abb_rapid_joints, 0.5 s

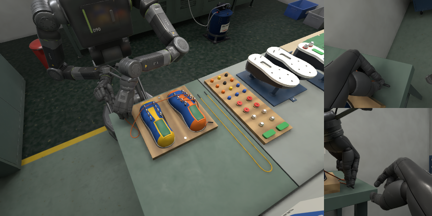R joints -8 21 -52 120 -90 -70 119, 373 -107 18, 90 10 -43, 40 -59 70, 4, tips 15 33 124, 16 60 125, 6 44 74, -10 40 66, -21 39 60. L joints 61 14 -66 97 43 -71 31, 475 -80 15, -6 -7 -100, -74 67 0, 0, tips 9 -42 124, 18 -45 123, 6 -44 66, -10 -42 58, -21 -40 53. Torso joints 238. Base. Camera 931 -78 604, -56 23 -80, 43 90 -4
T_ROB_R: MoveAbsJ [-7.8,20.6,-51.7,120.5,-90.4,-70.5,119.5], vmax, fine, tool0;
T_ROB_R: g_MoveTo 4.1;
T_ROB_R: Set_thumb [15.1,33.1,124.4];
T_ROB_R: Set_index [15.5,60.5,125.3];
T_ROB_R: Set_middle [6.1,44.0,74.0];
T_ROB_R: Set_ring [-9.6,40.4,66.1];
T_ROB_R: Set_little [-20.9,38.7,59.9];
T_ROB_L: MoveAbsJ [60.6,14.4,-66.2,96.9,43.1,-70.7,30.9], vmax, fine, tool0;
T_ROB_L: g_MoveTo 0.0;
T_ROB_L: Set_thumb [8.8,-42.1,124.1];
T_ROB_L: Set_index [17.7,-44.9,123.4];
T_ROB_L: Set_middle [6.5,-44.1,65.7];
T_ROB_L: Set_ring [-9.9,-42.3,58.3];
T_ROB_L: Set_little [-21.4,-40.5,53.3];
Set_torso [237.8];
Set_base [0.0,0.0,0.0];

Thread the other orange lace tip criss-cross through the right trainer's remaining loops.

T_ROB_R: g_MoveTo 4.4;
T_ROB_R: Set_thumb [15.1,33.2,124.4];
T_ROB_R: Set_index [15.2,60.5,125.2];
T_ROB_R: Set_middle [6.0,44.0,74.1];
T_ROB_R: Set_ring [-10.2,40.6,65.4];
T_ROB_R: Set_little [-20.7,38.6,60.0];
T_ROB_L: MoveAbsJ [55.2,11.0,-67.9,107.2,24.1,-87.1,58.2], vmax, fine, tool0;
T_ROB_L: Set_thumb [15.5,-51.6,122.2];
T_ROB_L: Set_index [18.5,-42.0,121.8];
T_ROB_L: Set_middle [6.5,-43.1,68.0];
T_ROB_L: Set_ring [-9.8,-41.6,60.0];
T_ROB_L: Set_little [-20.7,-40.5,54.1];
Set_base [-0.1,0.0,0.0];
